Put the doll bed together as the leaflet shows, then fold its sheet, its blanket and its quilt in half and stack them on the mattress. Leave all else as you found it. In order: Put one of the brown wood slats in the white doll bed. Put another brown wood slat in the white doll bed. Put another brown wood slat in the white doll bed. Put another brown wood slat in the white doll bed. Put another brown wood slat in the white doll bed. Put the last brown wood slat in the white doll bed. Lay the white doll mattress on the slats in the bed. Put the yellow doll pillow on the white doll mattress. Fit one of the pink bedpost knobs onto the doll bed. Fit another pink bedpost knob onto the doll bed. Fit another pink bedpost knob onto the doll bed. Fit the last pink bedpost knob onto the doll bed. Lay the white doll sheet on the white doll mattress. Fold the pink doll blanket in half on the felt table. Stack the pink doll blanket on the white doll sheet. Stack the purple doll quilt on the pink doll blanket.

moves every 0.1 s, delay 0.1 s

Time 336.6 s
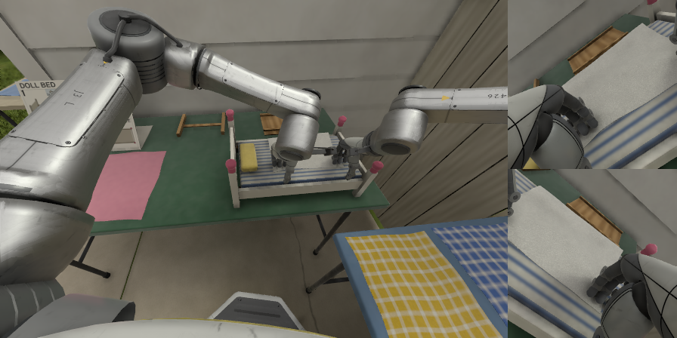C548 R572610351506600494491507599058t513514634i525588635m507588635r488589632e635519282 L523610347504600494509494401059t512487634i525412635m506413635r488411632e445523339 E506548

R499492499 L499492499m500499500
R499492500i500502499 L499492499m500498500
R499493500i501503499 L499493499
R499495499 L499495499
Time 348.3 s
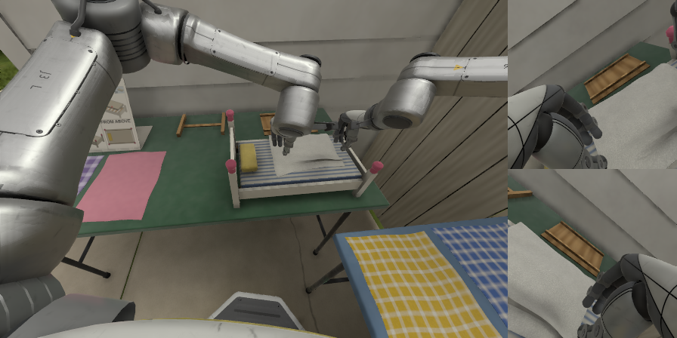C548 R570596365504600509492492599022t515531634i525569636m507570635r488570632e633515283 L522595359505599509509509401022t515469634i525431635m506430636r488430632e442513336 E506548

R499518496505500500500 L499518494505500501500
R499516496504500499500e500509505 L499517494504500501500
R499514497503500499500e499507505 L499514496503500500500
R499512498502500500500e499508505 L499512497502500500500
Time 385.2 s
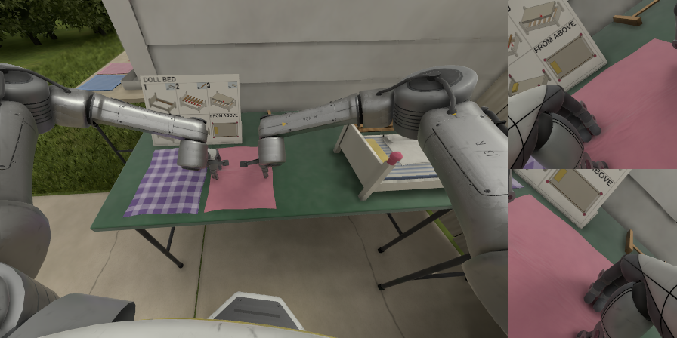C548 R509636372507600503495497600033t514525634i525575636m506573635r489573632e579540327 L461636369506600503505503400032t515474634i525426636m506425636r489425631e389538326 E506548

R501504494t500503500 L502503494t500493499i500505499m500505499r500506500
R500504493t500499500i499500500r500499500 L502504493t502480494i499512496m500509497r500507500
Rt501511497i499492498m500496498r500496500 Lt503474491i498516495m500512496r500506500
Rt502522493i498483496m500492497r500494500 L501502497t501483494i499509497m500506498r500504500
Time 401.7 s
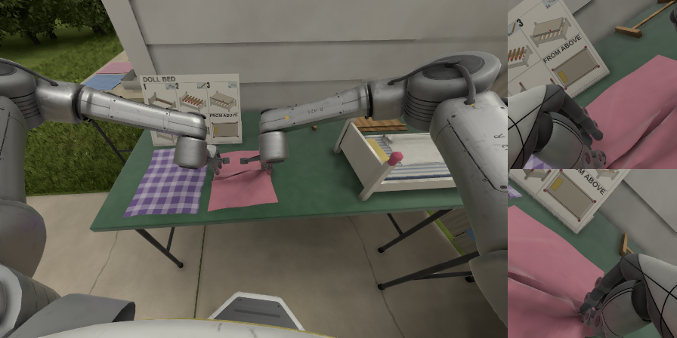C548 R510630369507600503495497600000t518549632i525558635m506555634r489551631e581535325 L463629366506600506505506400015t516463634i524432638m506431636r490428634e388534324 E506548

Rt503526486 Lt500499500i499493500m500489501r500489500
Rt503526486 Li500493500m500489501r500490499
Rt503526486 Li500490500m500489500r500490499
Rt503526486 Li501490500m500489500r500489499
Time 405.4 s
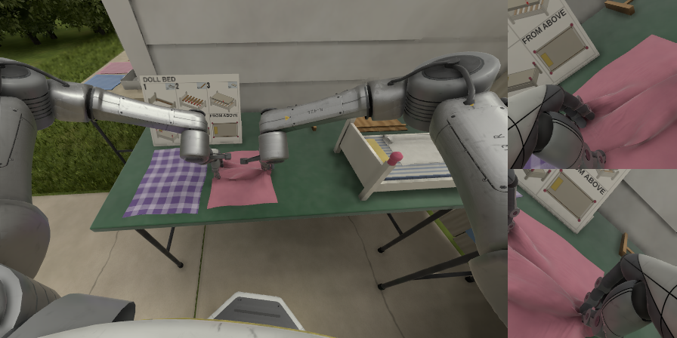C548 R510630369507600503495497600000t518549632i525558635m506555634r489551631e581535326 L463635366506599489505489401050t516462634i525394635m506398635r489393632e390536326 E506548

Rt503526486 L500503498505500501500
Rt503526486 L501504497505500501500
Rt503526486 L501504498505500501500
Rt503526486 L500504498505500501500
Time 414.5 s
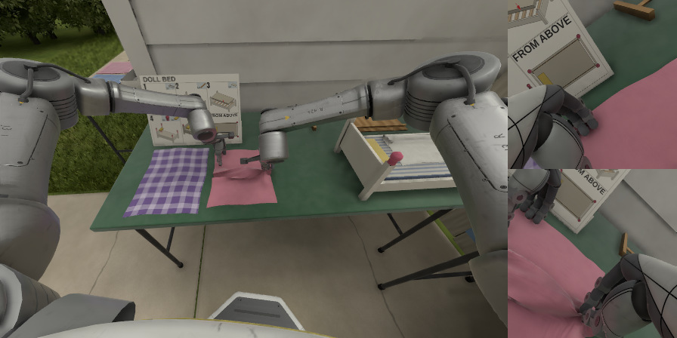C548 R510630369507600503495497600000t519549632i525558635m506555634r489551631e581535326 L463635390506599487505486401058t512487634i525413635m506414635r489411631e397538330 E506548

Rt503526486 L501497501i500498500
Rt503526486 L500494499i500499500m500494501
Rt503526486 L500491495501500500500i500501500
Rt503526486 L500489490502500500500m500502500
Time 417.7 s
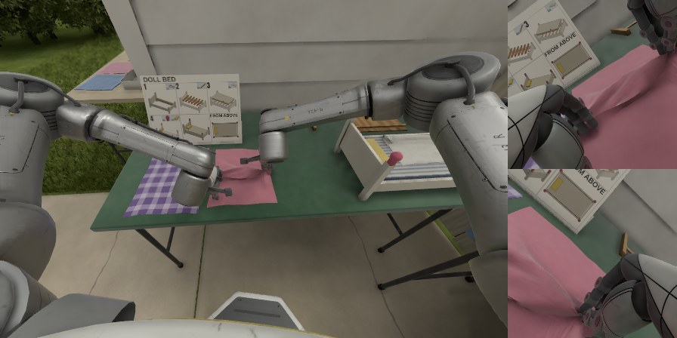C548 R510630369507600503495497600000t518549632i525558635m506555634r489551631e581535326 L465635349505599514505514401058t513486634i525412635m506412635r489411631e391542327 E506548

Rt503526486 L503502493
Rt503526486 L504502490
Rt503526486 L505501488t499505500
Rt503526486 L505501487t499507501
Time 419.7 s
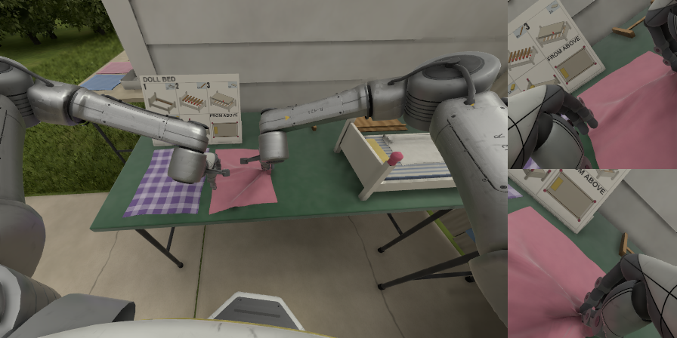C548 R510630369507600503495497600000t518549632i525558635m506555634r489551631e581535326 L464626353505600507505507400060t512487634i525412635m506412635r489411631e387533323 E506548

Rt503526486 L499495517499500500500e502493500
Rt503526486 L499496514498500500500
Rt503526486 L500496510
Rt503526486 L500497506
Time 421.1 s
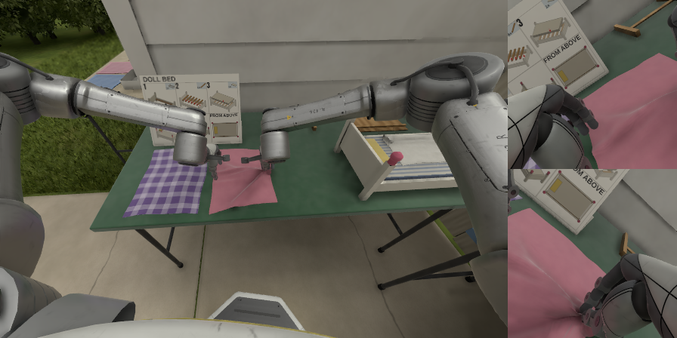C548 R510629369505600503495497600000t518549632i525558635m506555634r489551631e582535325 L463626364506600503505503400057t513486634i525413635m506413635r489413631e388531323 E506548

R501499499500500501500t503526486 L502512504
Rt503526486 L502511502501500499500i500498500
Rt503526486 L502510501
Rt503526486 L502508500
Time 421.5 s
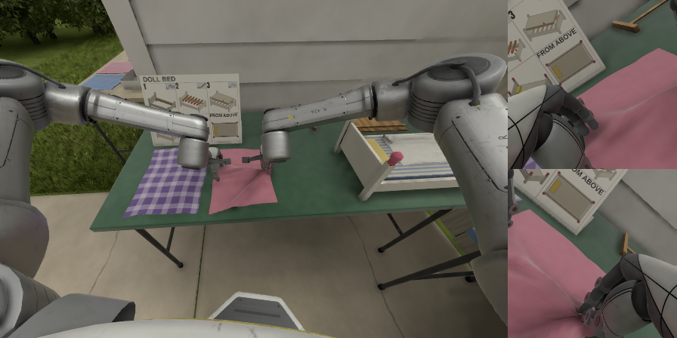C548 R510629369504600503495497600000t518549632i525558635m506555634r489551631e583535325 L464632366507600503506503400054t513484634i525414635m506414635r489413631e389536325 E506548

Rt503526486 L502507499
Rt503526486 L502506499
Rt503526486 L501505499
Rt503526486 L501504499
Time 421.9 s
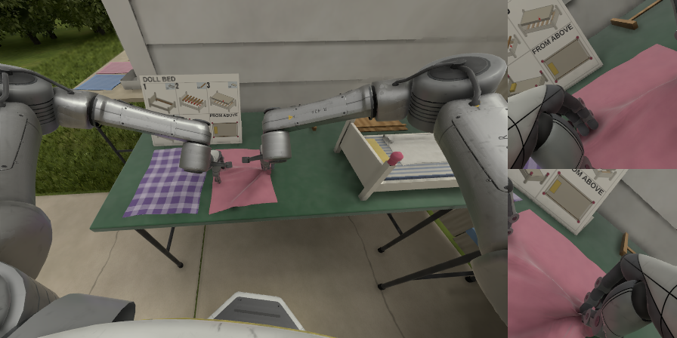C548 R510629369504600503495497600000t519549632i525558635m506555634r489551631e583535325 L464636366507600503506503400054t513484634i525414635m506414635r489413632e390538326 E506548

Rt503526486 L501503499
R501500499t503526486 L501504499
Rt503526486
Rt503526486 Lt500501500
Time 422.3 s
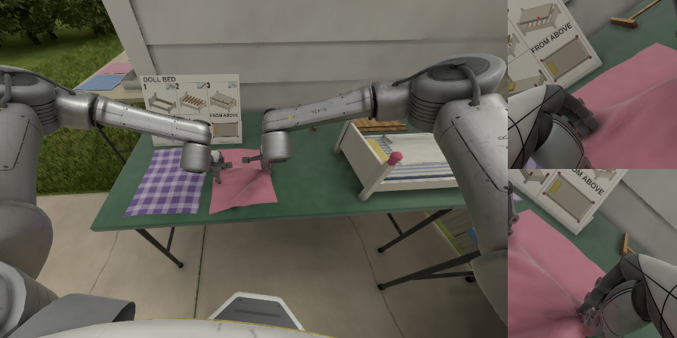C548 R510629369504600503495497600000t518549632i525558635m506555634r489551631e583535325 L464637367507600503505503400054t513484634i525414635m506414635r489413631e390539326 E506548

Rt503526486
Rt503526486 L501504499
Rt503526486
Rt503526486 Lt501491501i500509500m500508500
Rt503526486
Rt503526486
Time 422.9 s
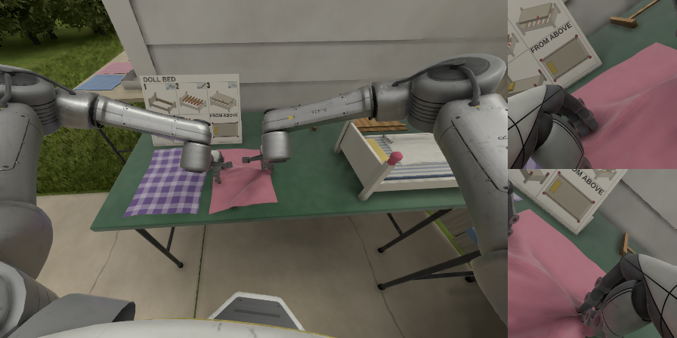C548 R510629369504600503495497600000t518549632i525558635m506555634r489551631e583535325 L464637367507600503505502400054t513485634i525414635m506414635r489413631e390539326 E506548

Rt503526486
Rt503526486
Rt503526486
Rt503526486
Rt503526486
Rt503526486
Rt503526486
Rt503526486
Rt503526486
Rt503526486
Rt503526486 Lt502485499i500509500m500509500
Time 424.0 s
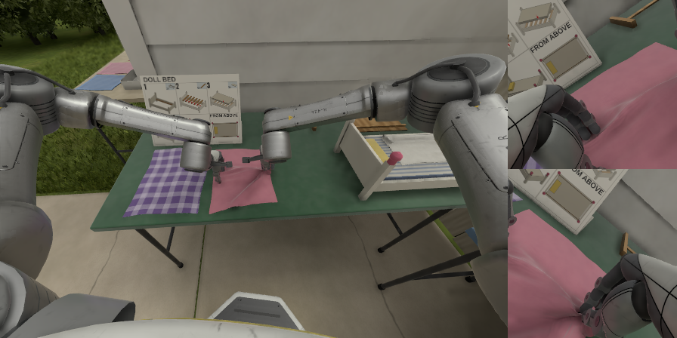C548 R510629369504600503495497600000t518549632i525558635m506555634r489551631e583535326 L464636367507600502505502400045t513483635i525423635m506422635r489413632e390539326 E506548

Rt503526486 Lt503484499
Rt503526486 Li500508500m500509500
Rt503526486
Rt503526486
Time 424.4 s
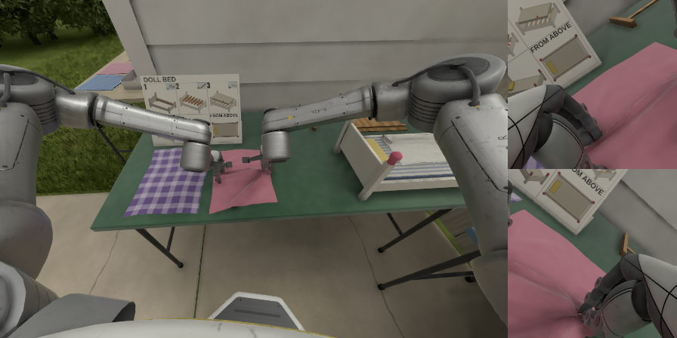C548 R510629369504600503495497600000t518549632i525558635m506555634r489551631e583535326 L464636367507600502505502400033t513481635i525432636m506432635r489413632e390539327 E506548

Rt503526486
Rt503526486
Rt503526486
Rt503526486
Rt503526486
Rt503526486
Rt503526486
Rt503526486
Rt503526486
Rt503526486 L501504501
Rt503526486 L501503501
Rt503526486
Rt503526486
Rt503526486 Lt502488499
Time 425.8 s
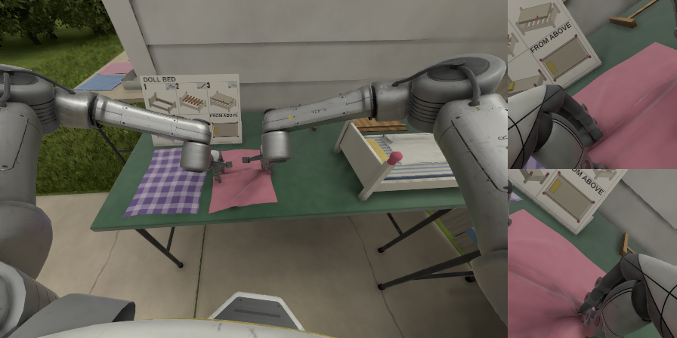C548 R510629369504600503495497600000t518549632i525558635m506555634r489551631e583535326 L464636367507600502505502400030t514479635i525433636m506433635r489413631e390539326 E506548

Rt503526486
Rt503526486 Lt502485499
Rt503526486 Lt503480499
Rt503526486
Rt503526486
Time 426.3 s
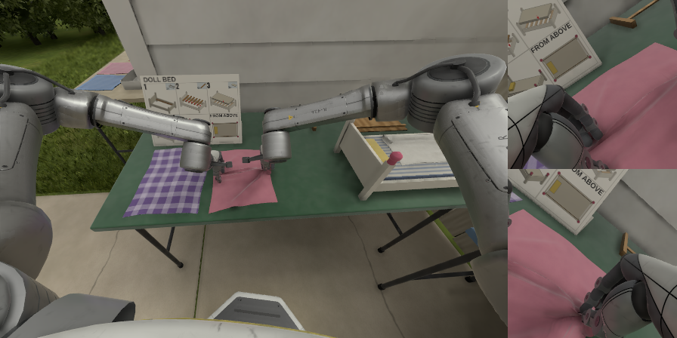C548 R510629369504600503495497600000t518549632i525558635m506555634r489551631e583535326 L464636367507600502505502400028t514477637i525433636m506433635r489413631e390539326 E506548

Rt503526486
Rt503526486
Rt503526486
Rt503526486
Rt503526486
Rt503526486
Rt503526486
Rt503526486
Rt503526486
Rt503526486 Lt503484497i500503500m500502500r500503500
Rt503526486 Li500506500m500505500r500505500
Rt503526486 L501505502i500506500r500505500
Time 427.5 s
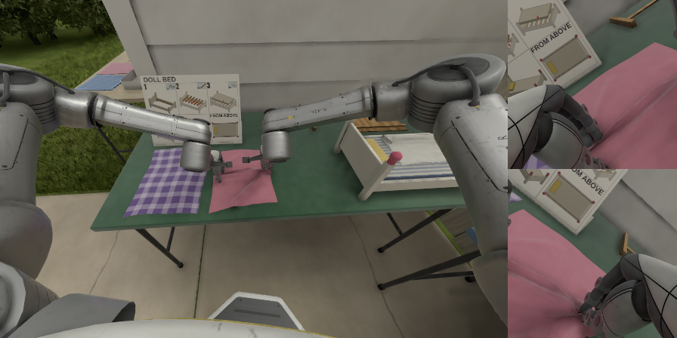C548 R510629369504600503495497600000t518549632i525558635m506555634r489551631e583535326 L464636367507600502505502400026t514476637i525434636m506434635r489415632e390539326 E506548

Rt503526486 Lt503486498i500506500m500505500r500505500
Rt503526486 Li500506500m500505500r500505500
Rt503526486 Li500506500m500505500r500505500
Rt503526486 Li500507499m500505500r500505500
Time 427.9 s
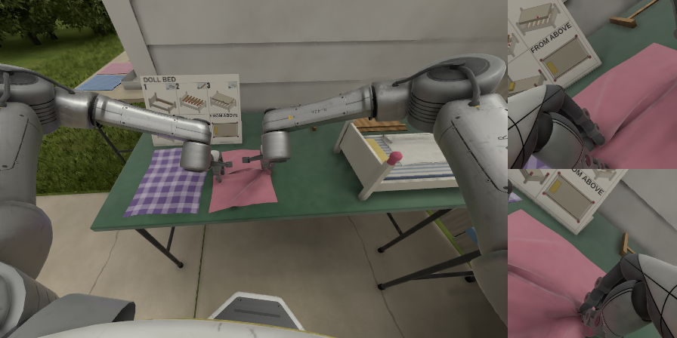C548 R510629369504600503495497600000t518549632i525558635m506555634r489551631e583535326 L464636367507600502505502400019t514476637i525442636m506441636r489422632e390539327 E506548

Rt503526486 Li500506499m500505500r500506500
Rt503526486 Lm500506500r500506500
Rt503526486 Lt503481497m500501499r500506500
Rt503526486 Lt505465491i497508497m500505497r500507500
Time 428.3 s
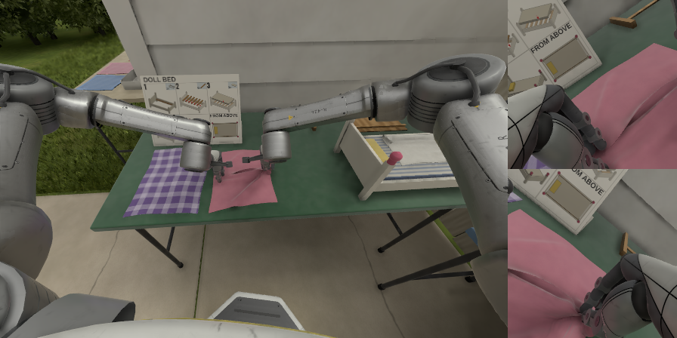C548 R510629369504600503495497600000t518549632i525558635m506555634r489551631e583535326 L464636367507600502505502400012t514476637i525449635m506446636r489429632e390539326 E506548

Rt503526486 Lt507452482i495516492m499508494r500509500
Rt503526486 Lt507452477i495519490m499510494r500510500
Rt503526486 L500503500t505462480r500511500
Rt503526486 Lt505464480r500511499
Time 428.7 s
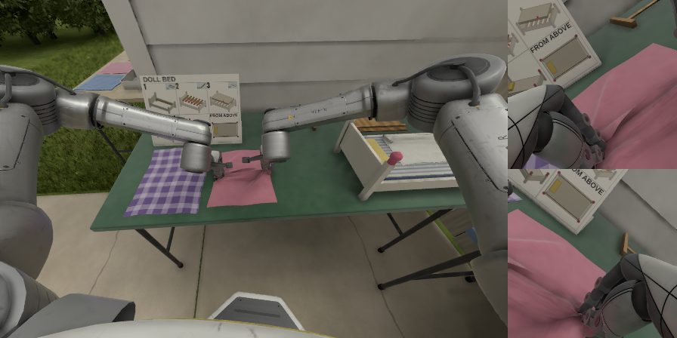C548 R510629369504600503495497600000t519549632i525558635m506555634r489551631e583535325 L464637367507600503505502400000t518456633i524449635m505453631r489440632e390539326 E506548

Rt503526486 Lt504465481i494521489r500508499
Rt503526486 Lt504465481i494522488
Rt503526486 Lt504465481
Rt503526486 Lt504465481m500503499
Rt503526486 L500501500t504466482i493521489
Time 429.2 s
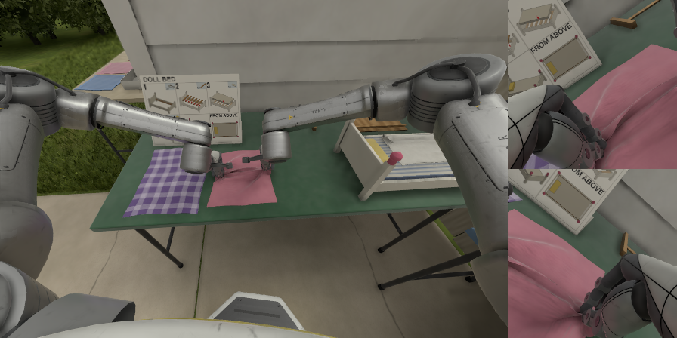C548 R510629369504600503495497600000t519549632i525558635m506555634r489551631e583535325 L464637367507600503505503400000t518455633i525448635m505454630r489447632e390539326 E506548

Rt503526486 L500499500t504467483m501503499
Rt503526486 L500497500t504468483i493521489m501502499
Rt503526486 L500494499t504469484i493520490
Rt503526486 L501492499t504470484m500502500
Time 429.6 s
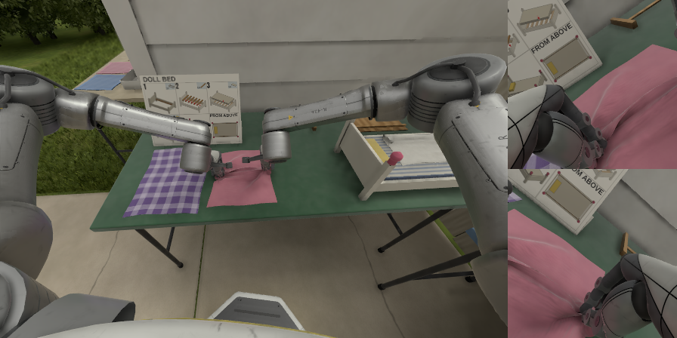C548 R510629369504600503495497600000t519549632i525558635m506555634r489551631e583535325 L464636367507600503506503400000t518453633i526448635m506456630r489448631e390539326 E506548

Rt503526486 L501490499t503470485
Rt503526486 L500489499t503470484
Rt503526486 L500489498t504470484
Rt503526486 L501490499t504470484m500502499
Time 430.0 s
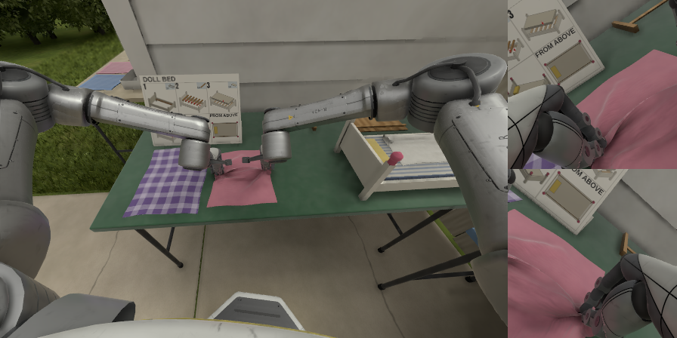C548 R510629369504600503495497600000t518549632i525558635m506555634r489551631e583535325 L464633367507600504506503400000t518453633i526447635m506456631r489449631e389536325 E506548

Rt503526486 L501492499t504470484
Rt503526486 L501495499t500497499i498502498m500491503r500496500
Rt503526486 Lt500497499
Rt503526486 Lt501485494i497510495m500495501
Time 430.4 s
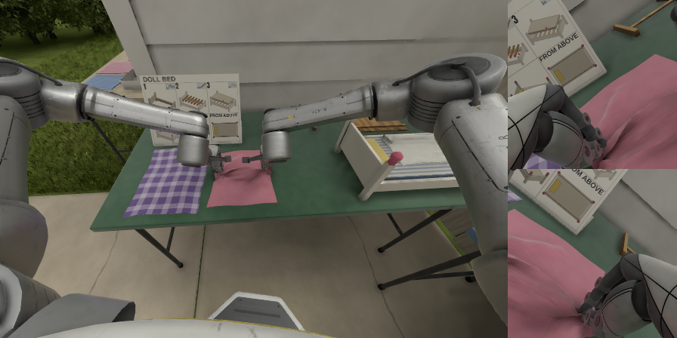C548 R510629369504600503495497600000t518549632i525558635m506555634r489551631e583535325 L464629366507600504506503400000t518453633i526446636m506455631r489448631e389534324 E506548

Rt503526486 Lt504479490i496515493m500499500
Rt503526486 Lt502489495i497510496m500497502
R501499499501500501500t503526486 L501499499t501494497i498508497m500495503
R501499499501500502500t503526486 L502498500500500499500t500503499i500501499m500489504r500494500
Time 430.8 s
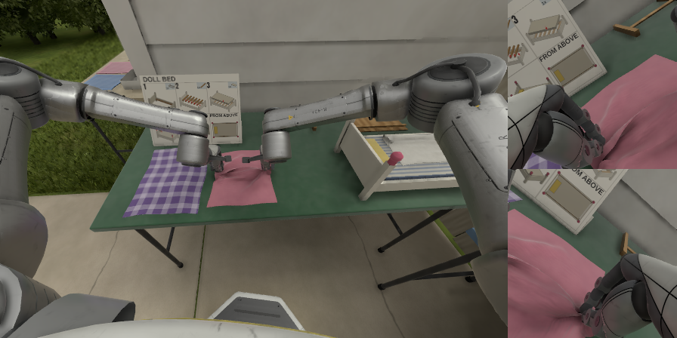C548 R510629369504600503495497600000t518549632i525558635m506555634r489551631e583535325 L464629367507600504506503400000t519450632i525443636m506453631r489445631e389534324 E506548

R501499499500499502500t503526486 L504498501t497515501i501489501m500480505r500488500
R502499499500499502500t503526486 L506497501500500498500t496522501i502484501m500476504r500484500
R502499499500500503500t503526486 L508496501i500485500r500490500
R502499498500500504500t503526486 L508496502500500498500t499508501i499493500r500494500
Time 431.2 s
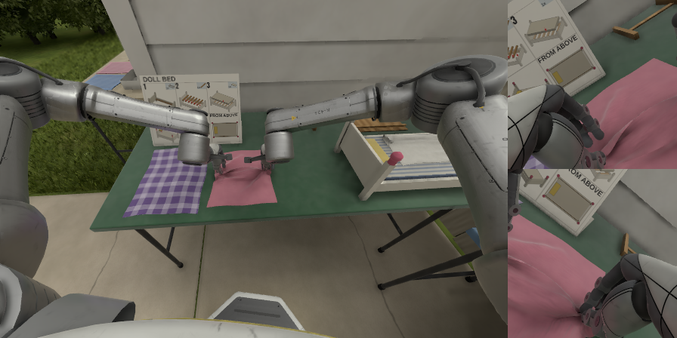C548 R510629369500600503494497600000t518549632i525558635m506555634r489551631e585535324 L466629367510599503506503400021t516468633i527430637m506431636r489431631e389534324 E506548

R502499498500500504500t503526486 L508497502500500497500
R502500499500500505500t503526486 L508497502501500497500i499500500
R502500499500500505500t503526486 L508498502501500497500e504500503
R502499499500500505500t503526486 L508499502t500499500i500501499
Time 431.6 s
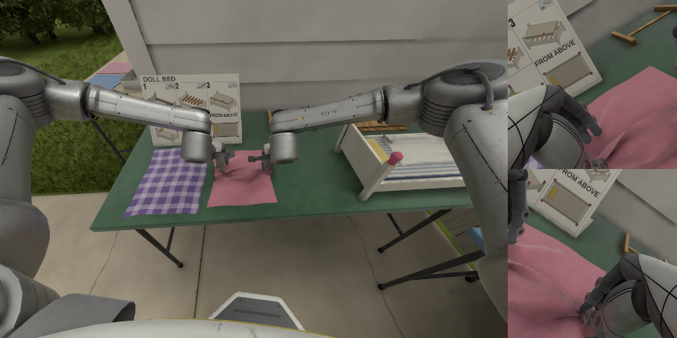C548 R510630369494600503495497600000t518549632i525558635m506555634r489551631e589537323 L470628369514599504506503400029t515472634i525427636m506427636r489427631e390535325 E506548

R502499499500500504500t503526486 L508499503500500498500
R502499498500500504500t503526486 L509500503500500497500m501501499
R502499498500500504500t503526486 L508500502500501497500m501501500
R502500499500500503500t503526486 L507500501501501497500
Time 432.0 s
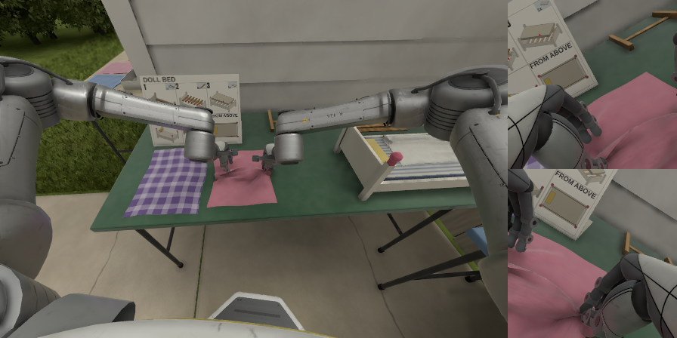C548 R510630368488599503495496600000t518549632i525558635m506555634r489551631e592538322 L473628370517599504506503400028t515471634i525427635m506427635r489427631e392536326 E506548

R501500499500500502500t503526486 L506500501501500498500
R501499499500500502500t503526486 L505500501500500498500
Rt503526486 L504500501
R501499499500500501500t503526486
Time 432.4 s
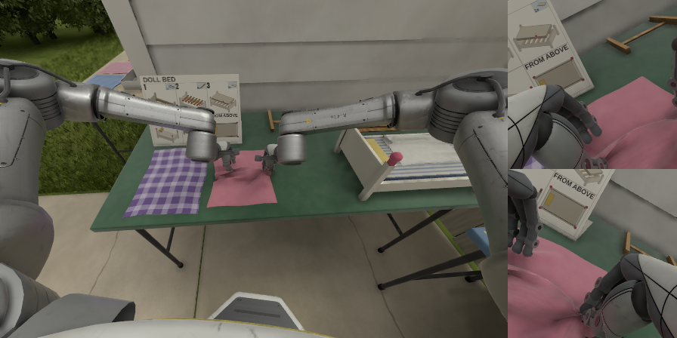C548 R511630368485599503495496600000t518549632i525558635m506555634r489551631e594539321 L476629371520598504505503400028t515471634i525427635m507428636r489427631e392537327 E506548

Rt503526486
Rt503526486
Rt503526486
Rt503526486
Rt503526486
Rt503526486 L501501499
Rt503526486 L501504499
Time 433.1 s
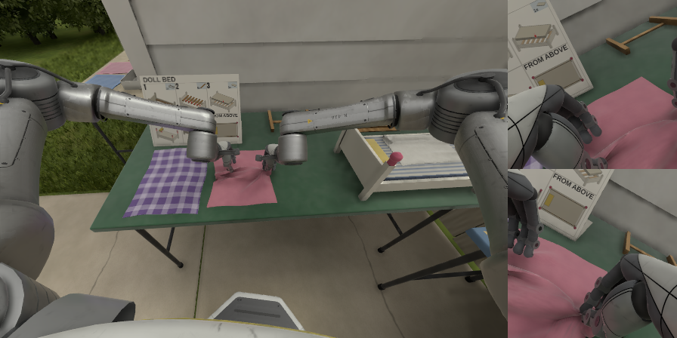C548 R511630368484599503495497600000t518549632i525558635m506555634r489551631e595539321 L476629371521598504505503400028t515471634i525427635m507428636r489427631e392537327 E506548

Rt503526486 L500505499
Rt503526486 L500506499
Rt503526486 L500507498
Rt503526486 L500507499
